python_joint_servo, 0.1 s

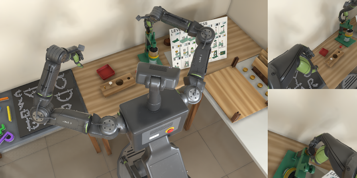R joints 123 42 -111 83 84 -70 53, 606 -263 281, 2 1 -100, 98 -21 2, 28, tips 2 24 123, 25 64 126, 8 69 125, -10 41 57, -22 41 51. L joints 103 56 -45 105 100 -103 44, 398 226 411, -6 -25 -97, -96 26 -1, 35, tips 16 -21 125, 21 -72 125, 5 -72 125, -13 -72 122, -27 -75 109. Torso joints 334. Base. Camera -429 274 1309, 52 -21 -83, -41 -91 -3
right.servo_j([2.149, 0.738, -1.940, 1.445, 1.469, -1.227, 0.929])
right.gripper.move(0.028)
right.move_thumb(0.002, 0.024, 0.123)
right.move_index(0.025, 0.064, 0.126)
right.move_middle(0.008, 0.069, 0.125)
right.move_ring(-0.010, 0.041, 0.057)
right.move_little(-0.022, 0.041, 0.051)
left.servo_j([1.792, 0.981, -0.783, 1.831, 1.742, -1.804, 0.773])
left.gripper.move(0.035)
left.move_thumb(0.016, -0.021, 0.125)
left.move_index(0.021, -0.072, 0.125)
left.move_middle(0.005, -0.072, 0.125)
left.move_ring(-0.013, -0.072, 0.122)
left.move_little(-0.027, -0.075, 0.109)
torso.move(0.334)
base.move(0.000, 0.000, 0.000)

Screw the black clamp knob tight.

right.servo_j([2.150, 0.731, -1.941, 1.439, 1.470, -1.233, 0.934])
right.gripper.move(0.046)
right.move_thumb(0.009, 0.016, 0.123)
right.move_index(0.025, 0.077, 0.125)
right.move_middle(0.007, 0.079, 0.125)
right.move_ring(-0.010, 0.040, 0.060)
right.move_little(-0.022, 0.040, 0.055)
left.servo_j([1.791, 0.980, -0.783, 1.829, 1.741, -1.803, 0.771])
left.gripper.move(0.036)
left.move_index(0.021, -0.073, 0.125)
left.move_middle(0.004, -0.072, 0.125)
